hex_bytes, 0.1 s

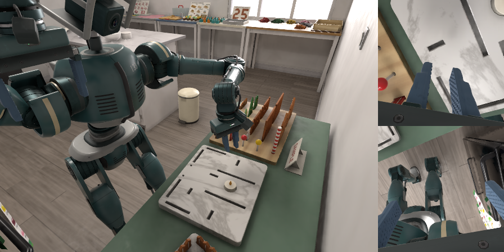R -259 180 363, 0 100 0, -64 0 -77, 110. L 142 476 588, 19 98 2, -92 19 -35, 24. Base. Camera 573, -1 55 83, 100 1 0

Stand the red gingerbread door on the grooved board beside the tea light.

8008008008008008000007647C88037F37B7976C73800800800
